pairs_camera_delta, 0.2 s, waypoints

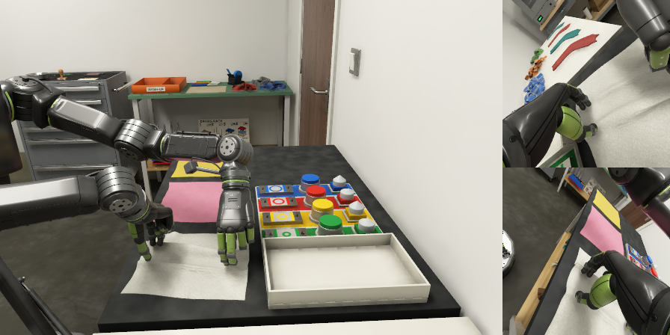R -222 178 794, 9 92 38, 11 -38 92, 37, tips 15 21 124, 24 73 126, 6 73 126, -10 40 66, -21 39 60. L -43 185 776, 8 92 39, 7 -39 92, 37, tips 15 -21 124, 23 -73 125, 6 -73 125, -10 -40 66, -22 -39 60. Base. Camera 494, -2 -92 -38

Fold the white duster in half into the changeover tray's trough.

R: position x=+0 y=+4 z=+2 rotation rx=-0.4 ry=+0.4 rz=-0.2 grip=-1 thumb thumb_x=+0 thumb_y=+0 thumb_z=+0 index index_x=+0 index_y=+0 index_z=+0 middle middle_x=+0 middle_y=+0 middle_z=+0 ring ring_x=-1 ring_y=+0 ring_z=+0 little little_x=+0 little_y=+0 little_z=+0 | L: position x=-1 y=+4 z=+1 rotation rx=+0.0 ry=+0.0 rz=-0.1 grip=-1 thumb thumb_x=+0 thumb_y=+0 thumb_z=+0 index index_x=+0 index_y=+0 index_z=+0 middle middle_x=+0 middle_y=+0 middle_z=+0 ring ring_x=+0 ring_y=+0 ring_z=-2 little little_x=+1 little_y=+0 little_z=-1 | base forward=+0 left=+0 turn_left=+0.0
